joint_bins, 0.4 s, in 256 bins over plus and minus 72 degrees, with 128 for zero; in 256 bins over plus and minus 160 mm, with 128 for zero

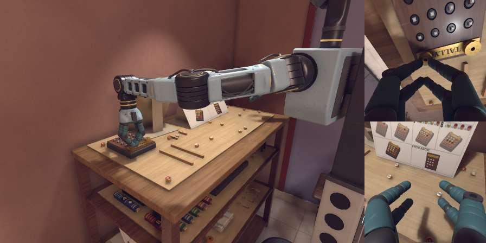R joints 104 84 -117 134 -123 30 -59, 480 -192 150, 65 46 -61, 58 -82 0, 48, tips 19 -32 131, 19 32 131, -19 32 131, -19 -31 131. L joints 69 70 -69 64 -98 95 -100, 451 555 75, -14 1 -99, -4 -100 0, 8, tips 19 12 131, 19 -12 131, -19 -7 130, -19 2 130. Torso joints 745. Base. Camera -259 856 418, 75 -57 -33, -60 -80 0

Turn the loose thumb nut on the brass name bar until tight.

128 128 128 128 128 128 128 110 128 128 128 128 128 128 128 128 128 128 128 128 128 128 128 128 127 128 122 0 128 128 128 128 128 128 128 128 128 128 128 128 128 128 128 128
